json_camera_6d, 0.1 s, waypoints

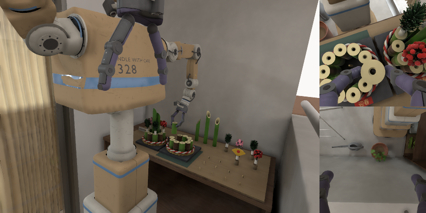R -35 -49 307, -5 97 23, 59 -16 80, 126, tips 0 -74 146, 0 74 147. L 104 121 1171, -42 90 -8, -60 -22 77, 32, tips 0 25 146, 0 -23 147. Base. Camera 560, 5 -97 -23
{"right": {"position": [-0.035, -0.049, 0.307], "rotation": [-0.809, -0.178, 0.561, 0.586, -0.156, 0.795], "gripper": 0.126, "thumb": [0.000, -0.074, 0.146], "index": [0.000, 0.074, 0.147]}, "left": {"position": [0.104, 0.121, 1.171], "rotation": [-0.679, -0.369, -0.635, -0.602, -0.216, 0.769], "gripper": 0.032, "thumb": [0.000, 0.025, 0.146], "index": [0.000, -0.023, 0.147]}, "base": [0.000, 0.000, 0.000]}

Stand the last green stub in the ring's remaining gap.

{"right": {"position": [-0.036, -0.049, 0.307], "rotation": [-0.809, -0.177, 0.561, 0.586, -0.157, 0.795], "gripper": 0.126, "thumb": [0.000, -0.074, 0.146], "index": [0.000, 0.074, 0.147]}, "left": {"position": [0.102, 0.149, 1.176], "rotation": [-0.676, -0.373, -0.636, -0.606, -0.211, 0.767], "gripper": 0.016, "thumb": [0.000, 0.021, 0.145], "index": [0.000, -0.018, 0.145]}, "base": [0.000, 0.000, 0.000]}
